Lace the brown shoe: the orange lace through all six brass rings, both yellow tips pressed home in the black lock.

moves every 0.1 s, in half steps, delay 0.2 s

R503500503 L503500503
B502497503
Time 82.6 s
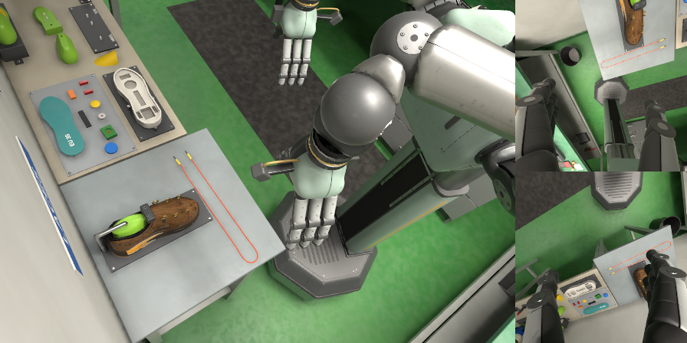C560 R545648409500600501520501402126t500425645i523574647m500574647r477574647e578569478 L540630308500600500480501598126t500576645i523426647m500426647r477426647e615555290

B509491510
B518482521
B527473531
B534465538
B540460544
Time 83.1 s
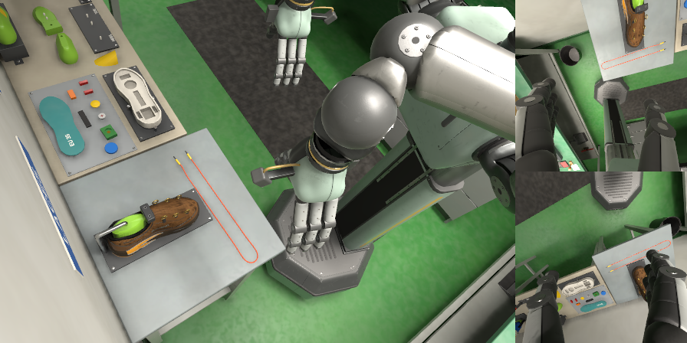C560 R537648407500600501526501403126t500425645i523574647m500574647r477574647e564569478 L538629306500600500474500597126t500576645i523426647m500426647r477426647e612555293

B544457548
B546455552
B546455552
B542459547
B539462543
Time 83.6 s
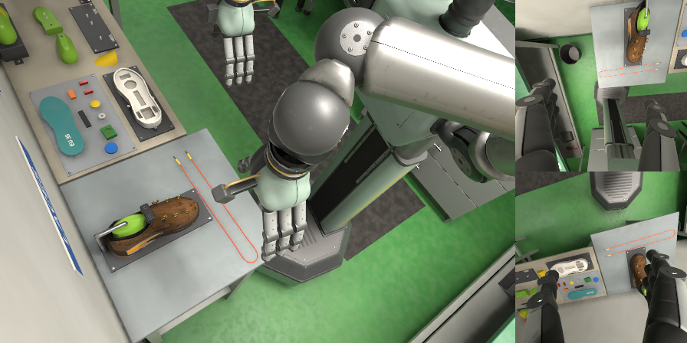C560 R505649402500600501543501410126t500425645i523574647m500574647r477574647e520569475 L524629303500600499457501590126t500576645i523426647m500426647r477426647e601555302

B533467538
B526474530
B518482521
B509491511
hold
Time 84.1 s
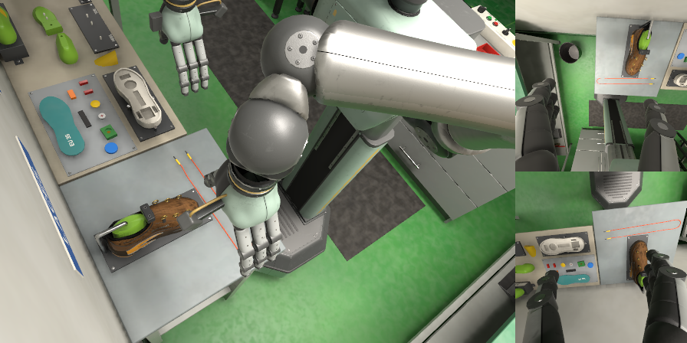C560 R484649393501600501554501416126t500425645i523574647m500574647r477574647e490569466 L515630296501600500446501584126t500576645i523426647m500426647r477426647e593556306

hold
hold
hold
hold
R496502501
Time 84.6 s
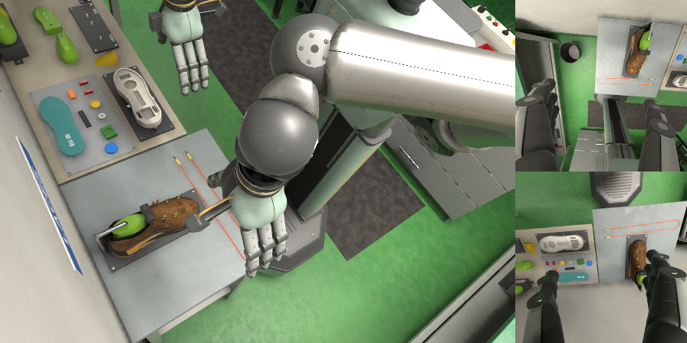C560 R485648392500600501554501416126t500425645i523574647m500574647r477574647e490569466 L517630296500600500446500584126t500576645i523426647m500426647r477426647e592556306

hold
hold
hold
hold
Li500497499r500497499
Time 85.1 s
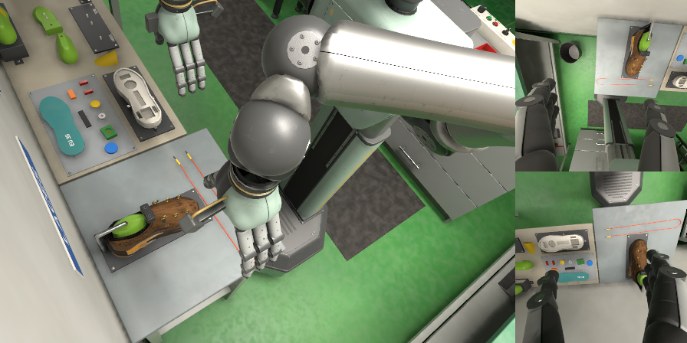C560 R484649393500600501554501416126t500425645i523574647m500574647r477574647e489569466 L516630297501600500446500584126t500576645i523426647m500426647r477426647e592556306

Li500489495r500489495
Li500482491r500482491
Li500481489r500481489
Li500484490r500484490
Li500489491r500489491
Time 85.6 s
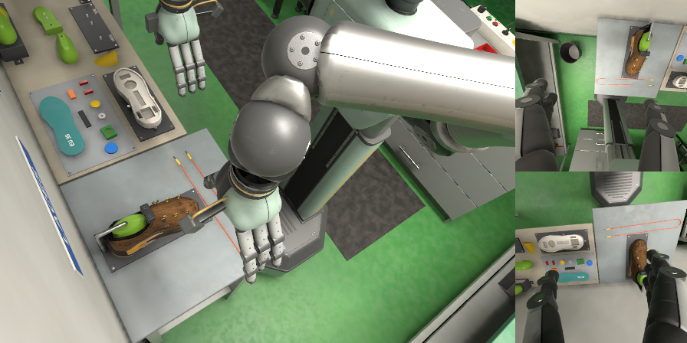C560 R484649392500600501554501416126t500425645i523574647m500574647r477574647e489569466 L516630297501600500446500584126t500576645i523411639m500426647r477411639e592556306

Li500491493r500491493
hold
hold
Ri500503499r500503499
Ri500512495r500512495
Ri500518491r500518491
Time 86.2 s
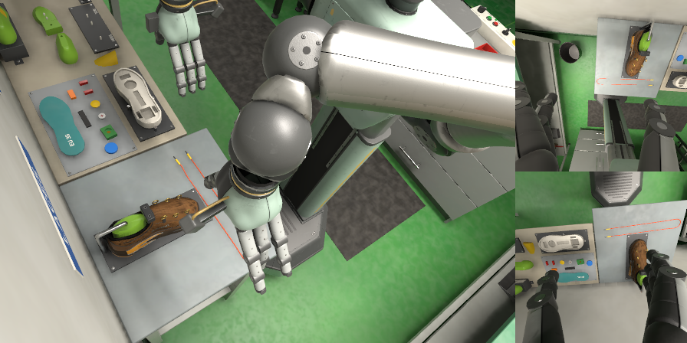C560 R484649392500600501554501416126t500425645i523574647m500574647r477574647e489569466 L516630297501600500446500584126t500576645i523397629m500426647r477397629e592556306

Ri500518490r500518490
Ri500518487r500518487
Ri500513489r500513489
hold
Ri500505496r500505496
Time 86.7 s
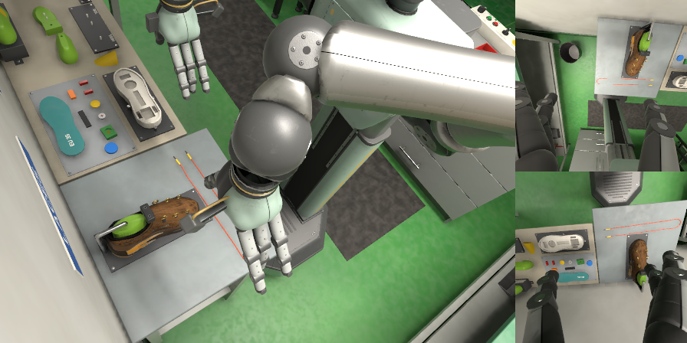C560 R484649392500600501554501416126t500424645i523596635m500574647r477596635e489569466 L516630297501600500446500584126t500576645i523397629m500426647r477397629e592556306

Rt500501500 Lt500499500m500501500
R503502501t500504500m500496500 L503502501t500496500m500504500
R503508501t500508500m500493500e503496495 L503508501t500493500m500508500
R503510501t500510500m500490500e505492496 L503510501t500490500m500510500
R503508501t500511500m500489500e505492496 L503510501t500489500m500511500
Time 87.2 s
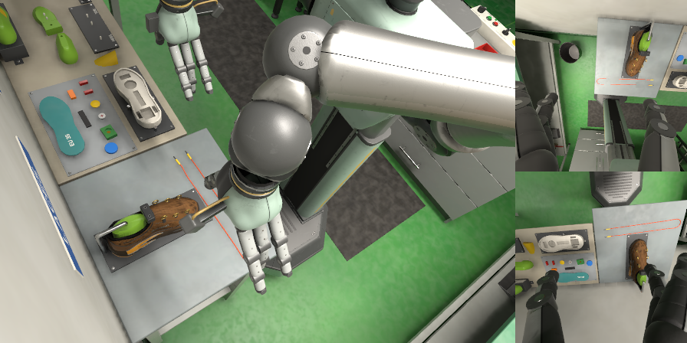C560 R484649393500600501554501416126t500427645i523603629m500571647r477603629e490568466 L516630297501600500446500584126t500573645i523397629m500429647r477397629e592556306

R502506499t500509500m500489500e503496495 L503506501t500491500m500511500
Rt500508500m500489500 Lt500492500m500511500
Rt500506499m500489499 Lt500494500m500511500
Rt500506499m500489499 Lt500494500m500511500
Rt500506500m500489500 L504500501t500494499m500511497
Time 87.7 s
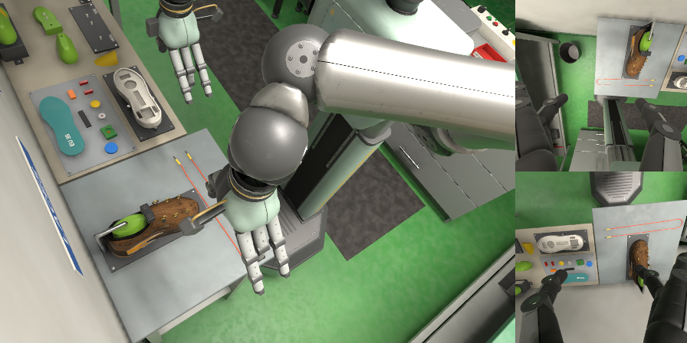C560 R484651392500600501554501416097t500440646i523603629m500555647r477603629e490567466 L516632297501600500446500584097t500560646i523397629m500445647r477397629e592557305

Rt500507500m500489500 Lt500493499m500511493
Rt500508500m500489500 Lt500492499m500511488
R505498503t500509500m500488500 Lt500491499m500511486
Rt500509500m500488500 Lt500491496m500510490
Rt500509500m500488500 L503498501t500490494m500510495
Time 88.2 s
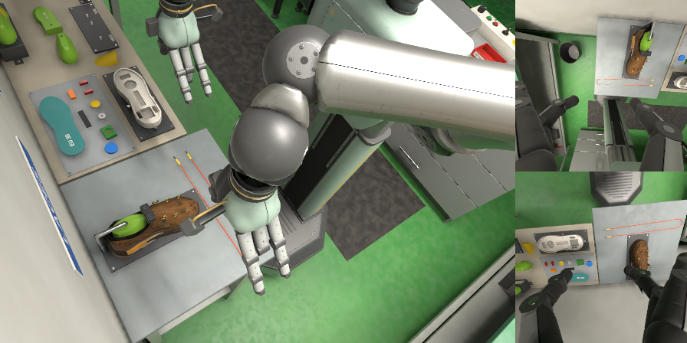C560 R484651392500600501554501416073t500449645i523603629m500539646r477603629e491567466 L516632297501600500446500584070t500551645i523397629m500463638r477397629e592557305

Rt500509500m500488500 Lt500491490m500511498
Rt500509500m500488500 Lt500490488m500511500
Rt500510500m500488500 Lt500490489m500507500
R501498502t500511500m500495500 Lt500491493m500505500
R496496506498504501500t500512500m500495500 Lt500492497m500504500
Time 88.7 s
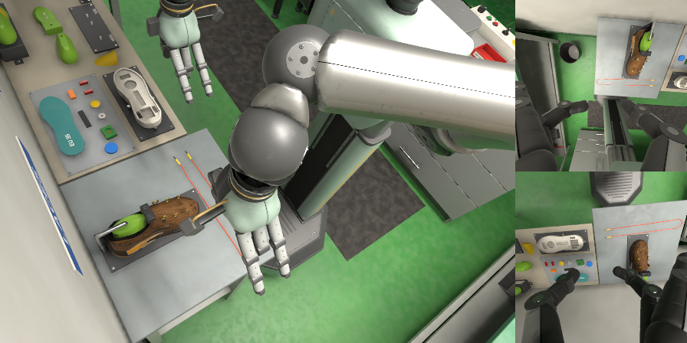C560 R484651393500600501554501416044t500460645i523603629m500522647r477603629e491567466 L516632297501600500446500584040t500536634i523397629m500478631r477397629e592557305

R487492513496510499500t500512500m500496500 Lt500493500
R477490520495518497500t500513499e506500525 Lt500494501
R467486526493524498500t500513500e511498534 Lt500493500
R460482532489530498500t500506498i500499501m500491497r500499501e512502547
R455482542486534496500t500501500i500499500m500499500r500499500e513508557 Lt500495500
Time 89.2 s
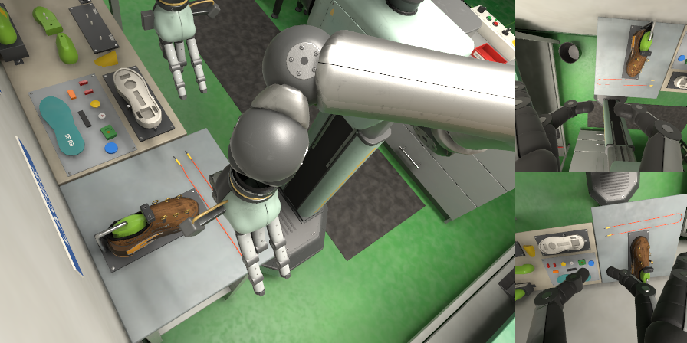C560 R480650395501600498546498411021t500476645i523603629m500515647r477603629e492567472 L516632297501600500446500584024t500525629i523397629m500483631r477397629e592557305

R450482551485538494500t500502500m500501500e515514564 Lt500496500
R447484556482542491500t500503499m500498499e517520568 Lt500500499m500502499
R443486562478546491500t500513496i500499500m500484493r500499500e520528578 Lt500498498i500502501m500506497r500502501
R444490565475550487500t500501500i500504497m500502501r500504497e521538582 Lt500499500i500501500m500500499r500501500
R449498568473550484500t500500501e523548581 Li500500499m500498500r500500499
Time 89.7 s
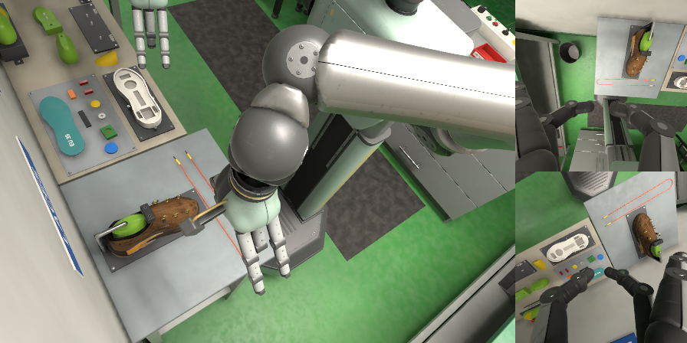C560 R466645408504598482512482402012t500482644i523598633m500511645r477598633e497572492 L516632297501600500446500584019t500520629i523397629m500484631r477397629e592557305

R453506567470550480500t500497502i500504497r500504497e522558579 Lt500498501i500498499r500498499
R456518563468550475500i500504496r500504496e519570576 Li500499500m500498501r500499500
R461528553467546471500e516578566 Lt500499500
R469538540466544469500e513588557 Li500501501r500501501
R475548527466540467500e507600546
